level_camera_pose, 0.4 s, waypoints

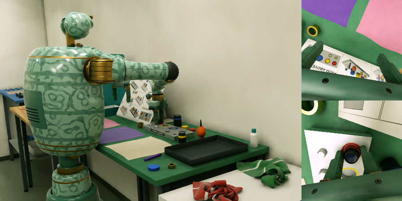R 21 450 1870, 0 100 0, 63 0 78, 35. L -185 332 1976, 1 100 0, -69 1 72, 110. Base. Camera 1336, -1 17 98, 100 5 0
R505612717500600500563500578035 L454583744501600500431501572110 B500500500

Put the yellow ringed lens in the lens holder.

R505612718500600500563500578044
